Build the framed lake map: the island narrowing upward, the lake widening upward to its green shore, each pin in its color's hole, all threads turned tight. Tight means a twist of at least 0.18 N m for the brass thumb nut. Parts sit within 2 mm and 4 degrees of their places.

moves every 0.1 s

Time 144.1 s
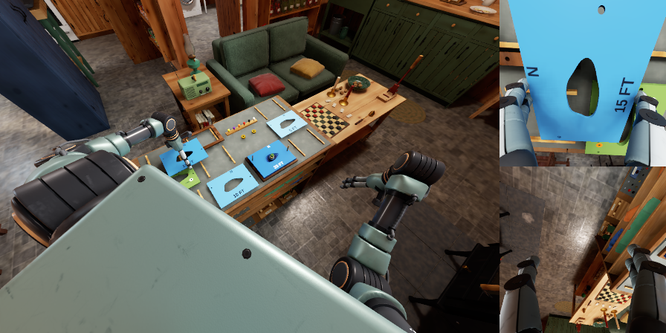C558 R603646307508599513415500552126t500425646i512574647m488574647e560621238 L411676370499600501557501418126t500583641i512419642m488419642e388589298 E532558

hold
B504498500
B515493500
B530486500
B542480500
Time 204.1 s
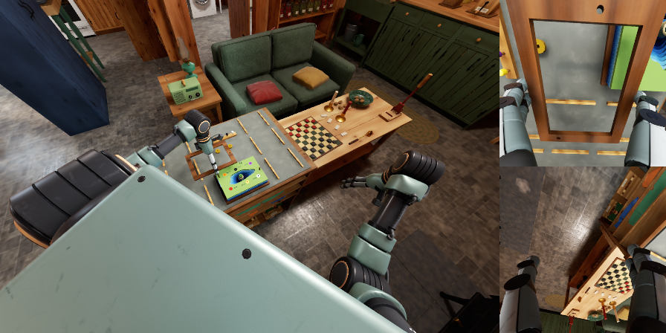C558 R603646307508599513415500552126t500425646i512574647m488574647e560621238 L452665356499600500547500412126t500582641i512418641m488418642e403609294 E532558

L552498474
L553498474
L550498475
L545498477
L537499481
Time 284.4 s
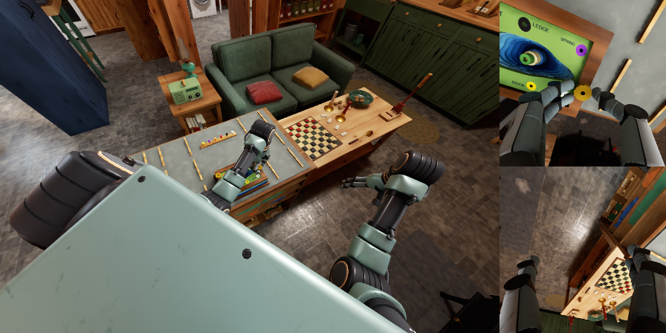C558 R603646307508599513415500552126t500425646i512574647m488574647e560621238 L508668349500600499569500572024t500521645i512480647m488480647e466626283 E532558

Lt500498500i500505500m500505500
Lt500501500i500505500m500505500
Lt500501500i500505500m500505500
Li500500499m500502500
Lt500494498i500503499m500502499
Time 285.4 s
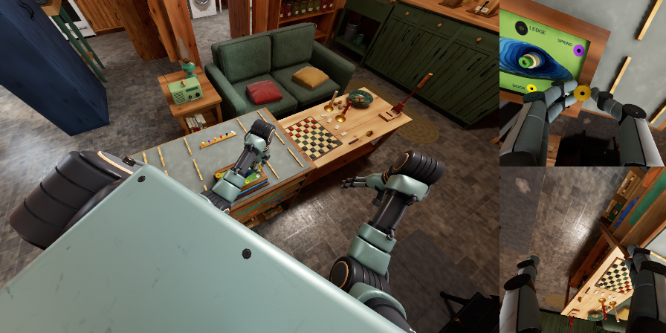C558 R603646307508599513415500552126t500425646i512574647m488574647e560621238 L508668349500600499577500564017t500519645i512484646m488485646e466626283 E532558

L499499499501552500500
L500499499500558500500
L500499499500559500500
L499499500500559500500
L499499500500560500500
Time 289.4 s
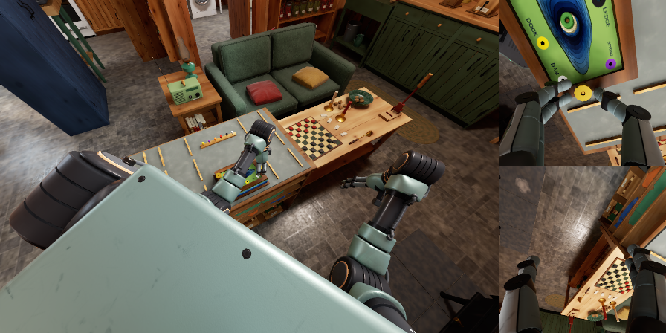C558 R603646307508599513415500552126t500425646i512574647m488574647e560621238 L507668349500600499480501598033t500525646i512475647m488476646e466626283 E532558

L500499500500442500500
L500499500501440500500
L499499499501439500500
L500499498500441500500
L500499499500441500500
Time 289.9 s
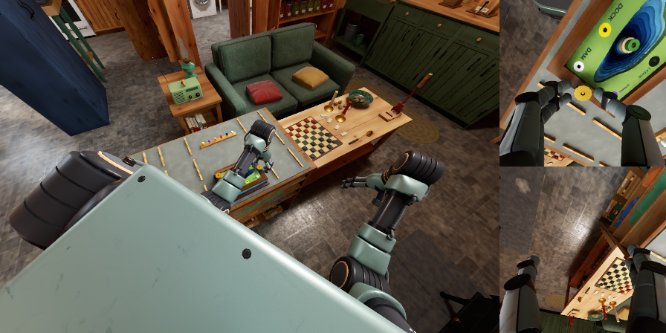C558 R603646307508599513415500552126t500425646i512574647m488574647e560621238 L508668349500600500405500532033t500525646i512475647m488476646e466626283 E532558

L500499500500441500500
L499499499500441500500
L499499499500440500500
L499499499500440500500
L500499499500442500500
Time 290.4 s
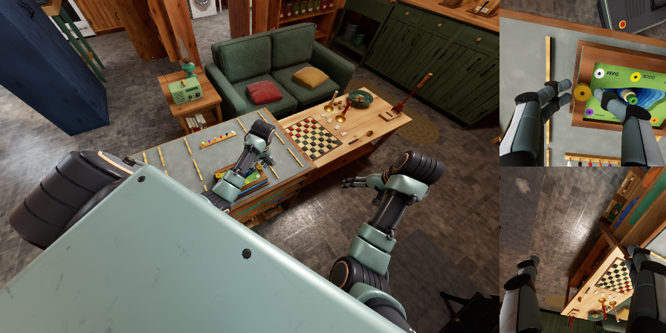C558 R603646307508599513415500552126t500425646i512574647m488574647e560621238 L507668349500600500424500435033t500525646i512475647m488476646e466626283 E532558

L500499499500440500500
L500499499501440500500
L500499499501440500500
L500499499500440500500
L499499499500440500500
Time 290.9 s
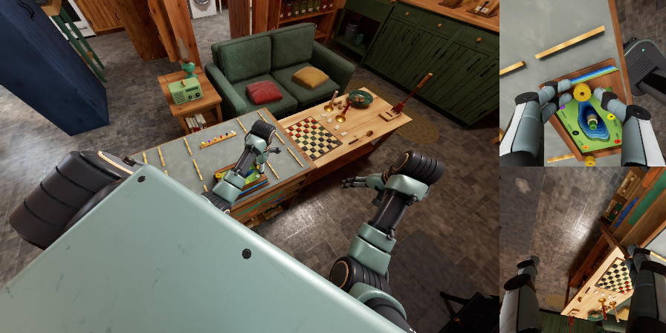C558 R603646307508599513415500552126t500425646i512574647m488574647e560621238 L508668349500600500519500402033t500525646i512475647m488476646e467626283 E532558

L499499500500441500500
L499499499500442500500
L499499499500441500500
L500499499500440500500
L500499499500441500500
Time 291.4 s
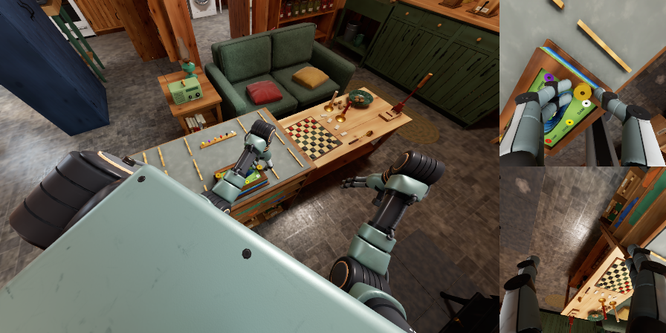C558 R603646307508599513415500552126t500425646i512574647m488574647e560621238 L508668349500600500594500466033t500525646i512475647m488476646e467626283 E532558

L500499500501441500500
L499499499500440500500
L500499499500440500500
L499499499500440500500
L500500499500453500500
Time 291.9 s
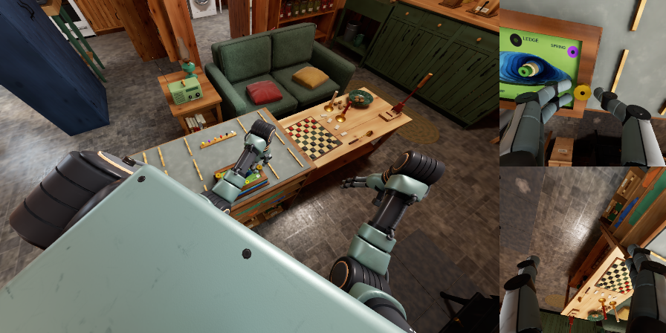C558 R603646307508599513415500552126t500425646i512574647m488574647e560621238 L507668349500600500577500563033t500525646i512475647m488476646e467626283 E532558

L500500499500476500500
hold
hold
hold
Lt500495500i500506500m500505500
hold
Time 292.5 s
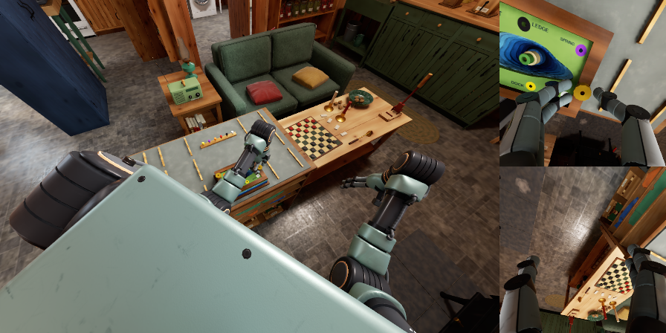C558 R603646307508599513415500552126t500425646i512574647m488574647e560621238 L508668349500600500569500572029t500523646i512477647m488478646e467626283 E532558

Lt500495500
Lt500495500i500506500m500505500
Lt500495500i500506500m500505500
L499499499t500499500i500506500
Lt500501499i500501499m500505500
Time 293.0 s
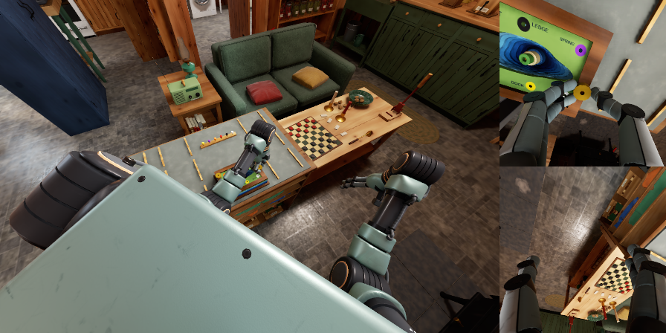C558 R603646307508599513415500552126t500425646i512574647m488574647e560621238 L508668349500600500569500572019t500520646i512484648m488484647e467626283 E532558

Lt500496499i500503499m500501500
Lt500490497i500505498m500503499
Lt500486495i500508497m500505497
L499499499500512500500t500490497i500506498m500504498
L499499499500534500500i500507498
L499499499500552500500
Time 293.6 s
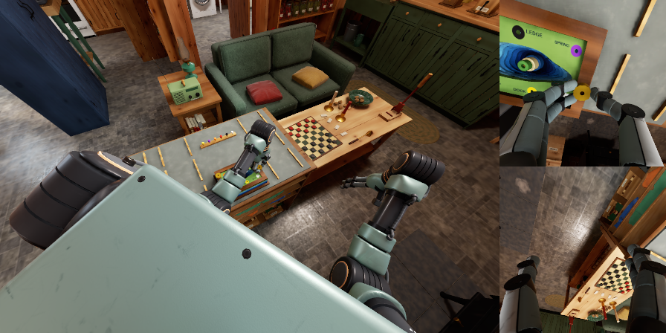C558 R603646307508599513415500552126t500425646i512574647m488574647e560621238 L508668349500600500582500557017t500518646i512484647m488484646e466626283 E532558

L499499499500559500500
L499499499500560500500
L499499499500559500500
L499499500500559500500
L499499500500560500500
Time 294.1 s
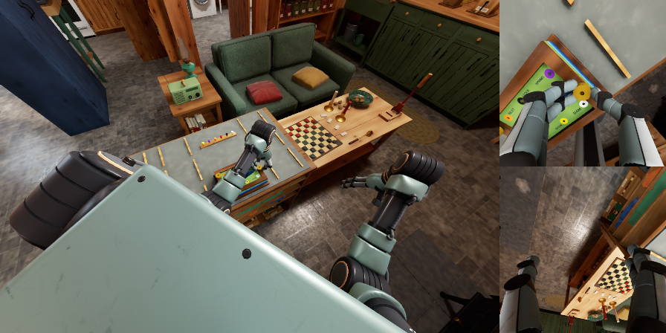C558 R603646307508599513415500552126t500425646i512574647m488574647e560621238 L508668349499600500591500459017t500518646i512484647m488484646e467626283 E532558

L499499500500560499500
L499499500500559499500t500489496i500508497m500506498
L500499500501560500500
L500499500501559500500t500488496i500509497m500507498
L500498500500558500500
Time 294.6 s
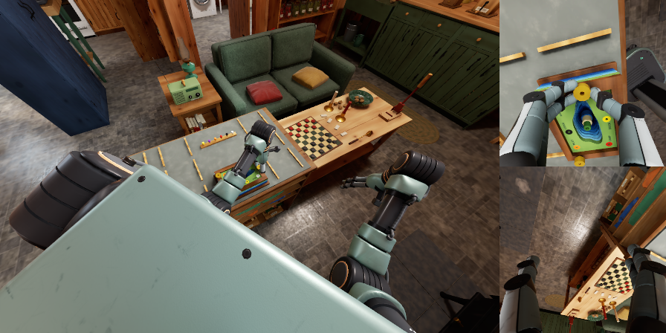C558 R603646307508599513415500552126t500425646i512574647m488574647e560621238 L508669349500600501511501401017t500518646i512484647m488485646e467626283 E532558

L500498500500560500500
L500498500500561500500
L500498500500561499500
L500498499500559499500
L501499499500560500500
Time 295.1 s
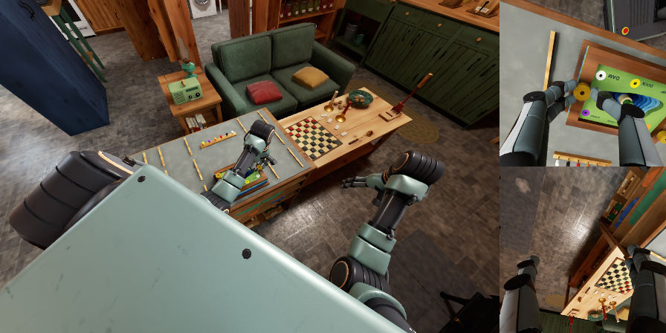C558 R603646307508599513415500552126t500425646i512574647m488574647e560621238 L507668349500600500419500441017t500518646i512484647m488485646e466626283 E532558

L501499499500559500500
L501498499500560500500
L500498499500560500500
L501498499500560500500
L500498499500559500500
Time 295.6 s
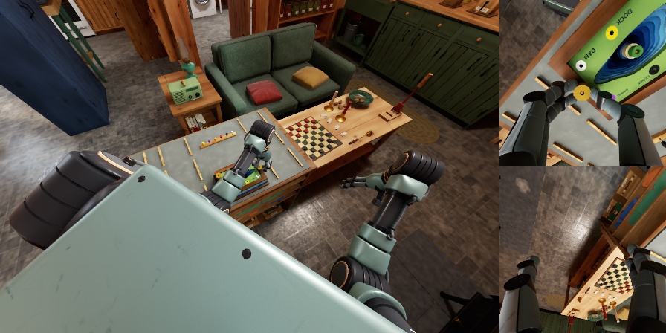C559 R603646307508599513415500552126t500425646i512574647m488574647e560621238 L507668349500600500408500540017t500518646i512484647m488485646e466626283 E532558

L500498498500559500500
L500499498500560500500
L500499498500560500500
L500498498500560500500
L500498498500559500500
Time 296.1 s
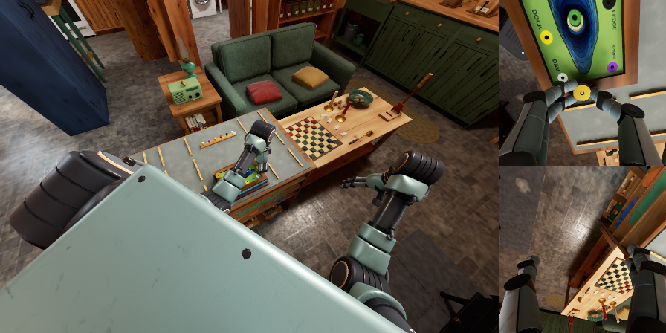C559 R603646307508599513415500552126t500425646i512574647m488574647e560621238 L508668349500600500488500599017t500518646i512484647m488485646e466626283 E532558

L500499498500547500500t500494498i500504499m500503499
L499499498500526500500t500499500i500501500m500501500
L499498499t500502500i500499500m500498500
Lt500503500i500497500m500497500
Lt500503500i500496500m500496500
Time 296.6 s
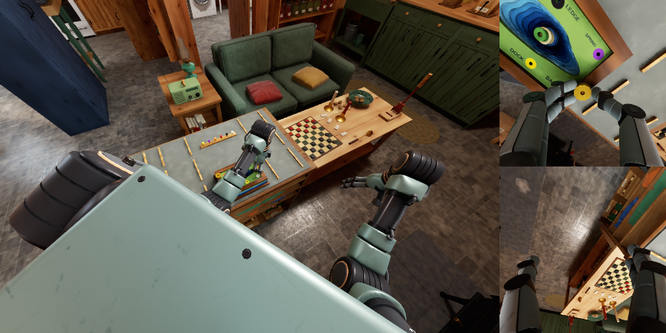C558 R603646307508599513415500552126t500425646i512574647m488574647e560621238 L508668349500600500530500595021t500521646i512483647m488483647e467626283 E532558

Lt500506499i500492499m500493500
Lt500505499
Lt500503499m500495500
Li500498500
hold
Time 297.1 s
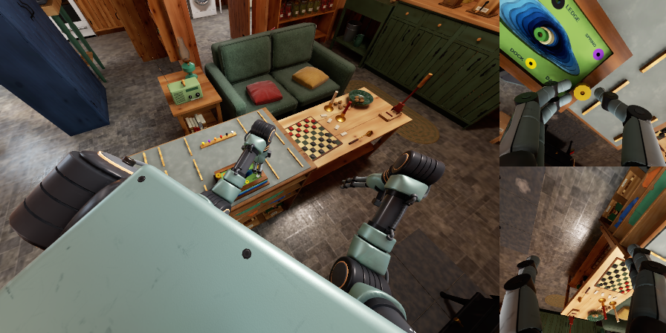C558 R603646307508599513415500552126t500425646i512574647m488574647e560621238 L507668350500600500530500595033t500526645i512475646m488476647e467626283 E532558

L500499499500488500500
L500499499500466500500
L500499499500448500500
L499499499500442500500
L499499499500441500500
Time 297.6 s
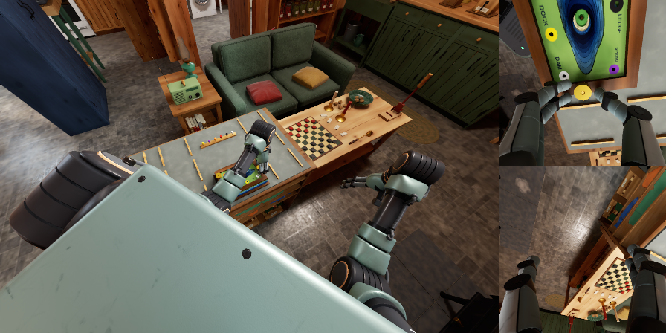C558 R603646307508599513415500552126t500425646i512574647m488574647e560621238 L507668350500600500460500592034t500526645i512475647m488476647e467626283 E532558

L499499499500440500500
L500499499500440500500
L500499499500440500500
L500499499500441500500
L500499499500442500500
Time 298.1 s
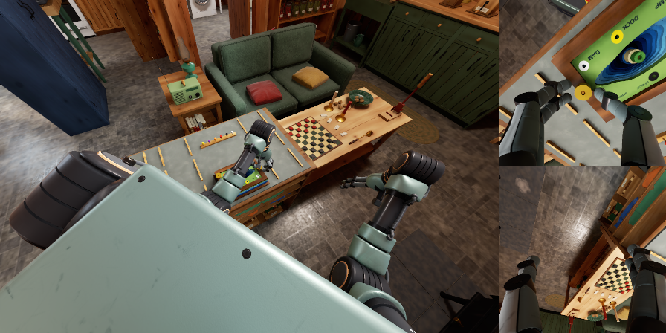C558 R603646307508599513415500552126t500425646i512574647m488574647e560621238 L508668349500600500401500511034t500526645i512475647m488476647e466626283 E532558

L499499499500442500500
L499499499501441500500
L499499499501441500500
L500499499500441500500
L500499499500441500500
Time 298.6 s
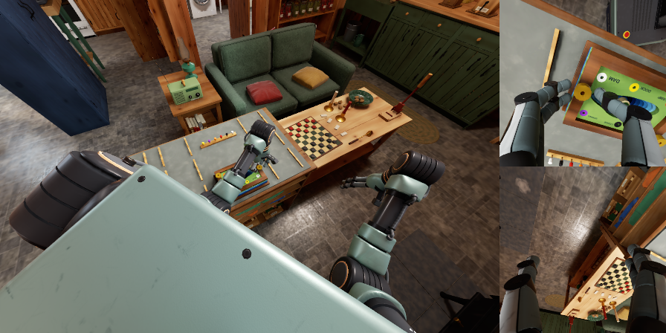C558 R603646307508599513415500552126t500425646i512574647m488574647e560621238 L508668349500600500440500420034t500526645i512475647m488476647e466626283 E532558

L500499499500440500500
L500499499500441500500
L499499499500442500500
L499499499500440500500
L499499499501440500500
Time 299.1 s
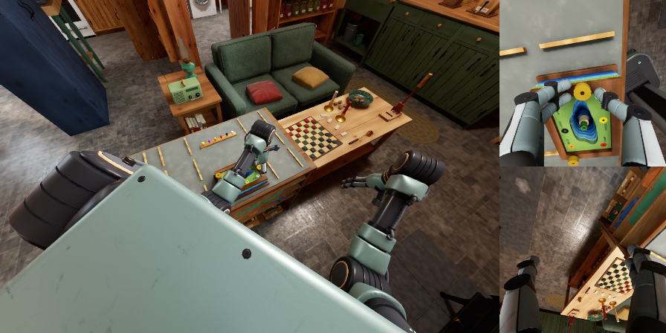C558 R603646307508599513415500552126t500425646i512574647m488574647e560621238 L507668349500600500538500407034t500526645i512475647m488476647e467626283 E532558

L500499500501441500500
L500499499500440500500
L500499499500441500500
L499499499500440500500
L500499500500440500500
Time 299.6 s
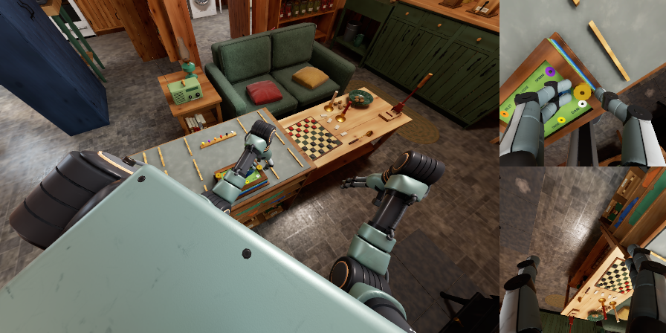C558 R603646307508599513415500552126t500425646i512574647m488574647e560621238 L507668349500600500599500486034t500526645i512475647m488476647e467626283 E532558

L499499500500440500500
L500499499500440500500
L500499499500440500500
L500499499500452500500
L499499499500475500500
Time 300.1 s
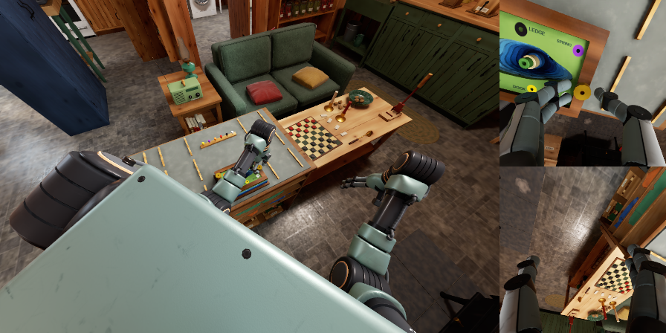C558 R603646307508599513415500552126t500425646i512574647m488574647e560621238 L508668349500600499570501571034t500526645i512475647m488476647e467626283 E532558

hold
hold
hold
Lt500495500i500505500m500505500
hold
Li500505500m500505500
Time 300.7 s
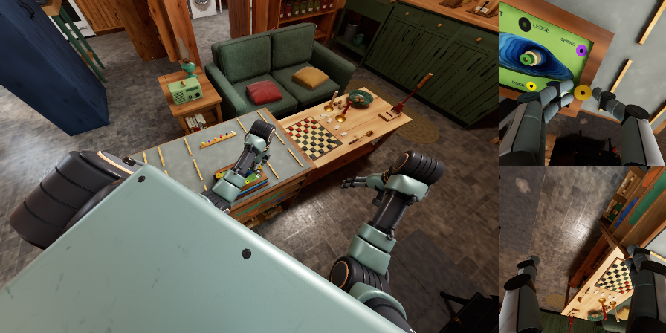C558 R603646307508599513415500552126t500425646i512574647m488574647e560621238 L507668349500600499569501573026t500522645i512479647m488479647e466626283 E532558

Lt500495500i500505500m500505500
Lt500495500i500505500m500505500
Lt500501500i500505500m500505500
Lt500501500i500505500m500505500
Lt500499500i500501500m500501500
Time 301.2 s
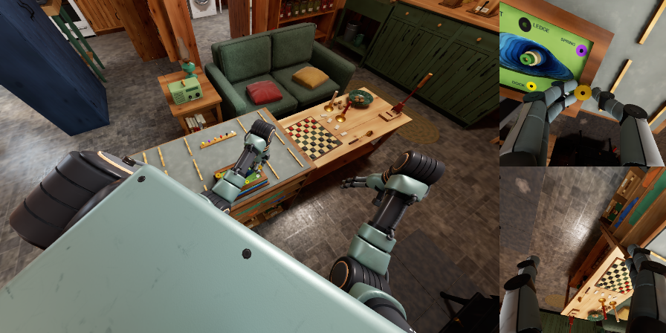C558 R603646307508599513415500552126t500425646i512574647m488574647e560621238 L507668349500600499569501572020t500521646i512484647m488485647e466626283 E532558

Lt500493498i500502499m500503499
Lt500489497i500504498m500505498
Lt500487495i500507497m500508497
hold
L499499499500512500500i500508498m500509497
L499499499500535500500t500489496i500508497
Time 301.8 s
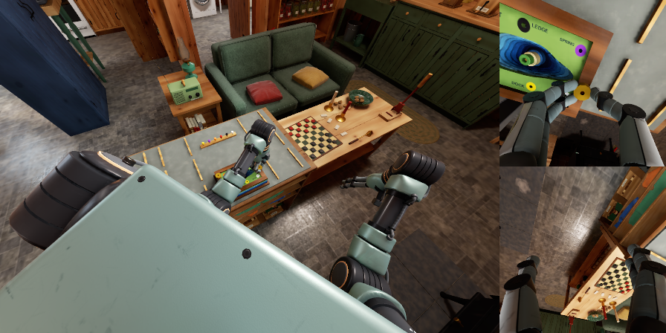C558 R603646307508599513415500552126t500425646i512574647m488574647e560621238 L507668349500600499573501569017t500519645i512485646m488485647e466626283 E532558

L499499499501552500500m500508497
L500499499501558500500
L500499499500559500500
L499499499500560500500
L499499499500559500500
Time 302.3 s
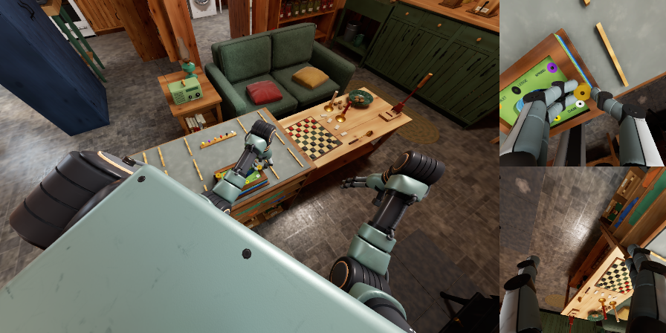C558 R603646307508599513415500552126t500425646i512574647m488574647e560621238 L508668349499600500597501478017t500519645i512485646m488485647e467626283 E532558

L499499499500559500500
L500499499500560500500
L500499500500559500500
L500499499500559500500
L500499499500560499500
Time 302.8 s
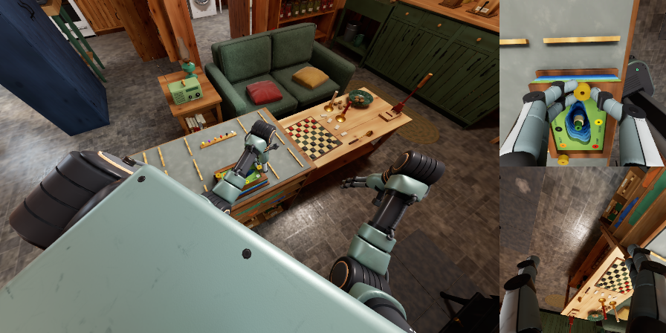C558 R603646307508599513415500552126t500425646i512574647m488574647e560621238 L508668349499600500531501405017t500519645i512485646m488485647e467626283 E532558

L500499500500560499500
L500499500500559500500
L500498499500559500500
L500498499500559500500
L500499499500560500500
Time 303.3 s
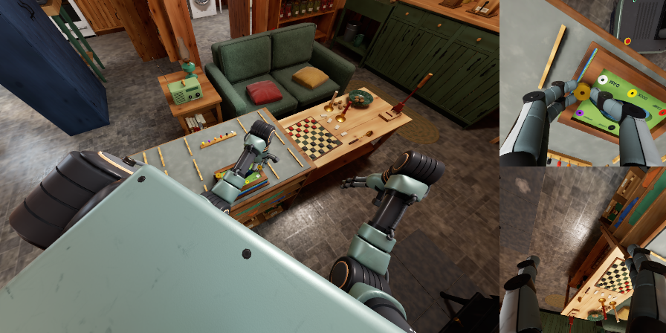C558 R603646307508599513415500552126t500425646i512574647m488574647e560621238 L507668349500600500433500426017t500519645i512485646m488485647e466626283 E532558

L500499499500559500500
L500498499500559500500
L500498499500560500500
L500499499500559500500
L500499499500559500500
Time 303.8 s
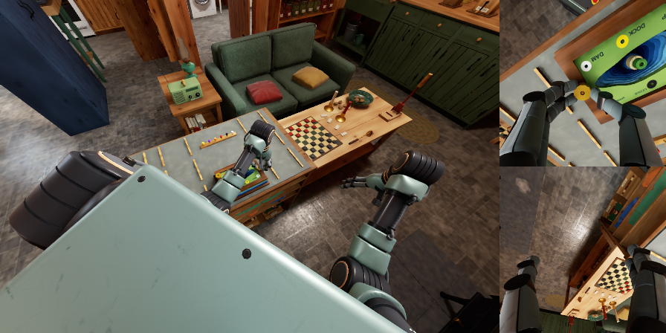C559 R603646307508599513415500552126t500425646i512574647m488574647e560621238 L507669349500600500402500520017t500519645i512485646m488485647e466626283 E532558

L500498499500559500500
L500498499500559500500
L500499499500559500500
L500498499500560500500
L500498499500561500500
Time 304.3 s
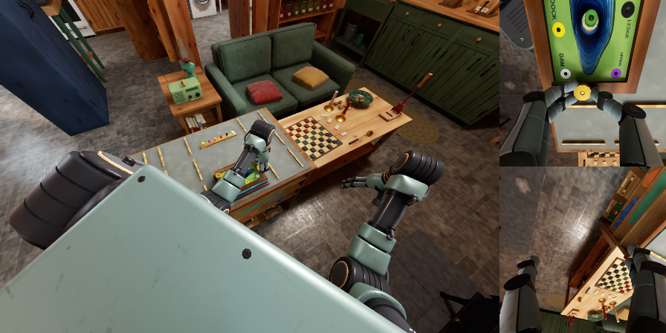C558 R603646307508599513415500552126t500425646i512574647m488574647e560621238 L507668349500600499468501595017t500519645i512485646m488485647e466626283 E532558

L500498499500559500500
L500498499500546500500t500494499i500504499m500504499
L500498499500525500500t500501500i500501500m500501500
Lt500502500i500499500m500499500
Lt500503500i500497500m500497500
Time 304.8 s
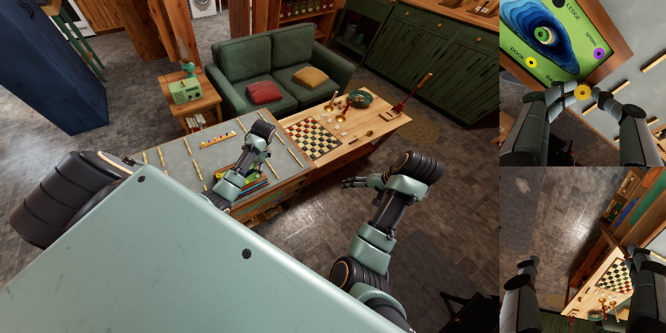C558 R603646307508599513415500552126t500425646i512574647m488574647e560621238 L508668349500600499530501595020t500521646i512484647m488484647e467626283 E532558

Lt500503499i500496499m500496499
Lt500505500i500493500m500492500
Lt500503500m500493500
Lt500502500
hold
hold
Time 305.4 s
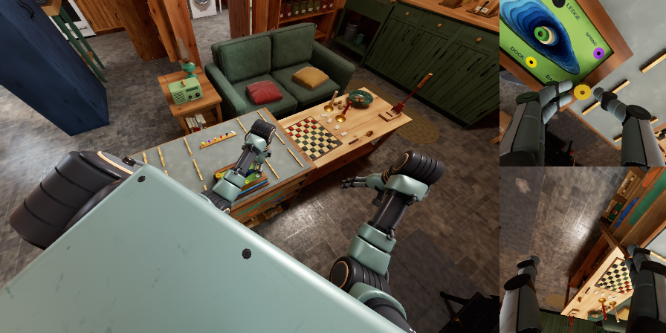C558 R603646307508599513415500552126t500425646i512574647m488574647e560621238 L508668349500600499530501595032t500525645i512477647m488476647e467626283 E532558

L499499499500488500500i500499500
L499499499500466500500
L499499499501449500500
L500499499501442500500
L500499499500440500500
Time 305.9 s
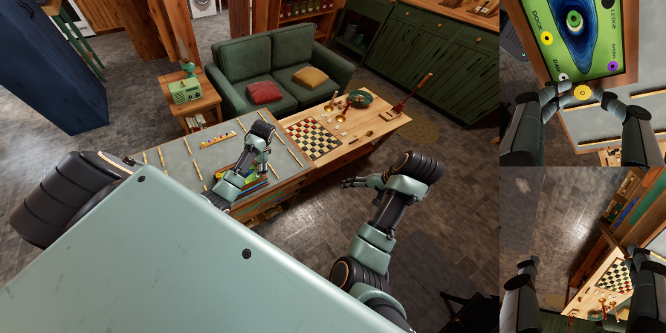C558 R603646307508599513415500552126t500425646i512574647m488574647e560621238 L508668349500600500469500595033t500525645i512476647m488476647e467626283 E532558

L500499499500441500500
L499499499500441500500
L499499499500440500500
L499499499500440500500
L500499499500441500500
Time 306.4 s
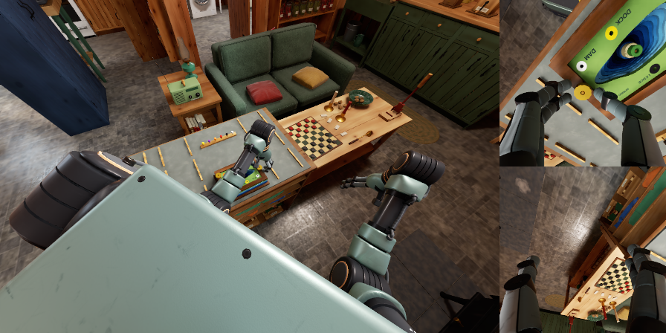C558 R603646307508599513415500552126t500425646i512574647m488574647e560621238 L507668349500600500403500523033t500525645i512476647m488476647e466626283 E532558

L500499499500440500500
L500499499500440500500
L500499499500440500500
L500499499501440500500
L499499499501440500500
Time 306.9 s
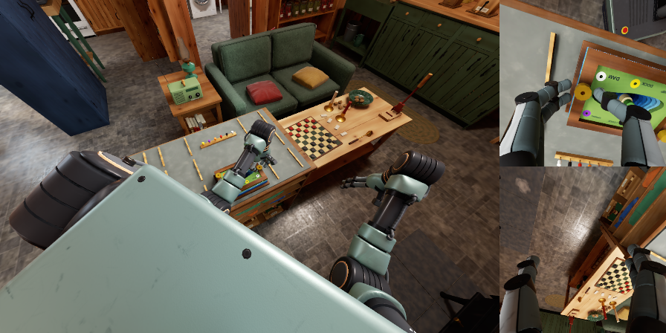C558 R603646307508599513415500552126t500425646i512574647m488574647e560621238 L508668349500600500432500427033t500525645i512476647m488476647e466626283 E532558

L499499499500442500500
L499499500500441500500
L500499500500441500500
L500499499500441500500
L500499499500441500500
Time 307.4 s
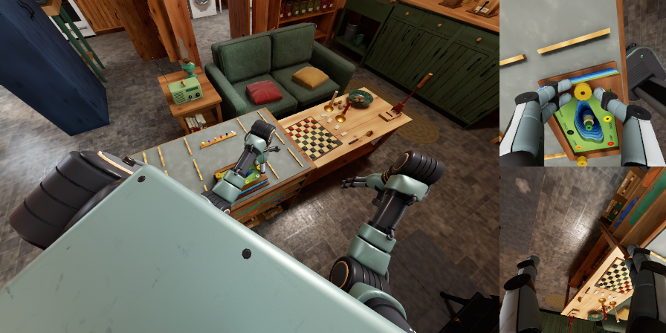C558 R603646307508599513415500552126t500425646i512574647m488574647e560621238 L508668349500600500528500404033t500525645i512476647m488476647e467626283 E532558

L499499499500440500500
L499499499500441500500
L499499499500440500500
L500499499500440500500
L500499499500440500500
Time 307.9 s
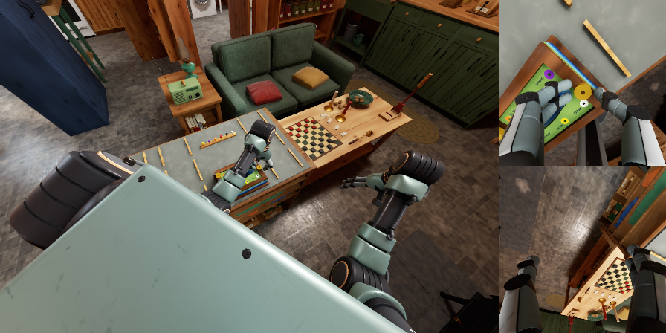C558 R603646307508599513415500552126t500425646i512574647m488574647e560621238 L507668349500600500597500476033t500525645i512476647m488476647e467626283 E532558

L500499499500441500500
L500499499500440500500
L499500500500440501500
L499500500500454501500
L500500499500476500500
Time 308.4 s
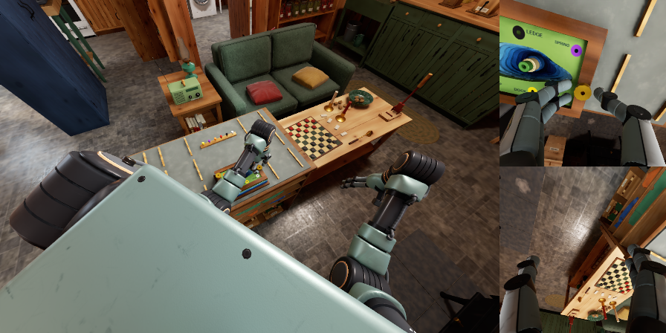C558 R603646307508599513415500552126t500425646i512574647m488574647e560621238 L507669350499600499573501568033t500525645i512476647m488476647e467626284 E532558

L500499499
hold
hold
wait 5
L500499499
Lt500496500i500504500m500505500
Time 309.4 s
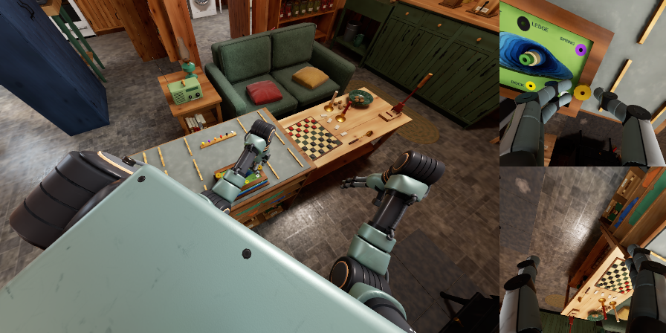C558 R603646307508599513415500552126t500425646i512574647m488574647e560621238 L508668349500600499569501572033t500525645i512476647m488476647e466626283 E532558

Lt500495500i500505500
Li500505500m500505500
L500499499t500495500i500505500m500506500
Lt500495500i500505500m500505500
Lt500498500i500505500m500506500
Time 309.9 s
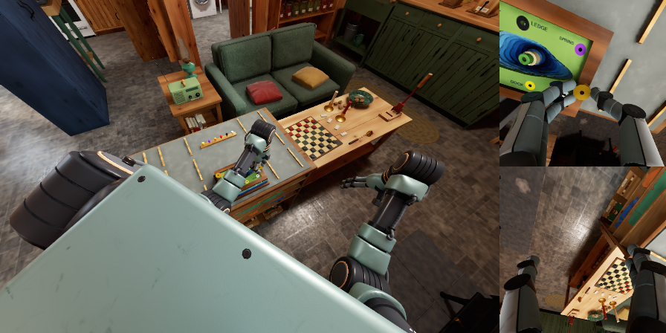C558 R603646307508599513415500552126t500425646i512574647m488574647e560621238 L508668349500600499569501572019t500519646i512483647m488483647e467626283 E532558

Lt500501500i500505500m500501500
Lt500491497i500506498m500507498
Lt500482493i500512495m500513495
Lt500474488i500517492m500518492
L500499499501503500500t500476488
L500499499501522500500t500476488i500518492m500518492
L499499499500544500500t500477489
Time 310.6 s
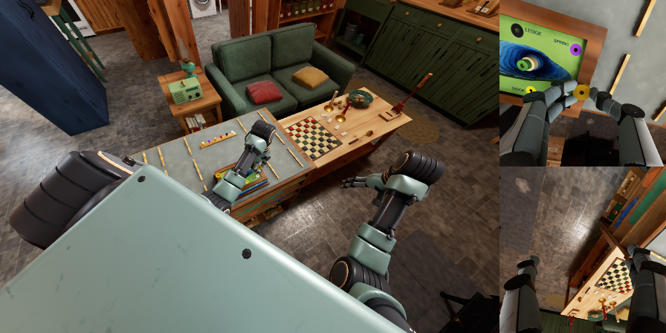C558 R603646307508599513415500552126t500425646i512574647m488574647e560621238 L508669349500600500582500557015t500517645i512484646m488485646e467626283 E532558

L499499499500556500500
L499499499500557500500
L500499499500558500500
L500499499500559500500
L500499499500558499500
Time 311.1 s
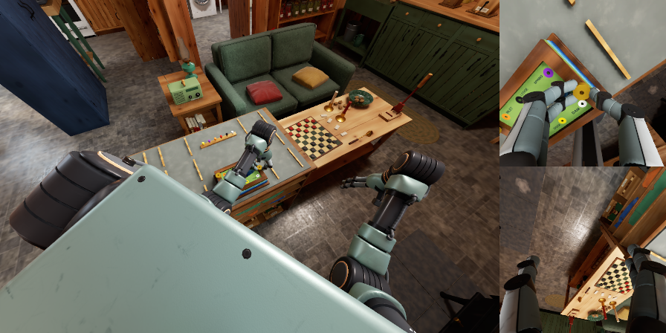C558 R603646307508599513415500552126t500425646i512574647m488574647e560621238 L508669349499600500592501462015t500517645i512484646m488485646e467626283 E532558

L500499499500558499500
L499499499500559500500
L499498499500558500500
L499499499500559500500
L500499499500558499500
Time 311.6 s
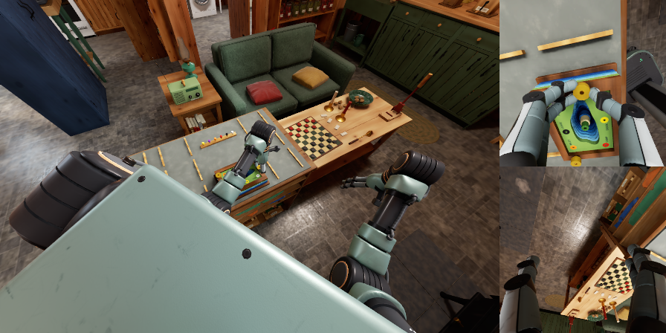C558 R603646307508599513415500552126t500425646i512574647m488574647e560621238 L508669349500600500514500401015t500517645i512484646m488485646e467626282 E532558

L500498499500558499500
L499499499500558500500
L499499499500558500500
L500498499500554500500
L500498499500536500500
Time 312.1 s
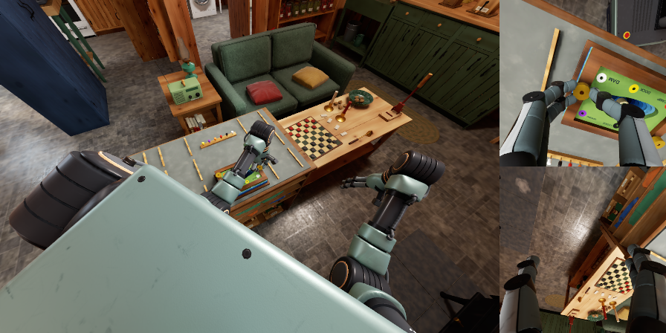C558 R603646307508599513415500552126t500425646i512574647m488574647e560621238 L507669349500600500427500432015t500517645i512484646m488485646e466626282 E532558

hold
L499499499500503500500
hold
hold
L499498499500516500500
L499498499500533500500
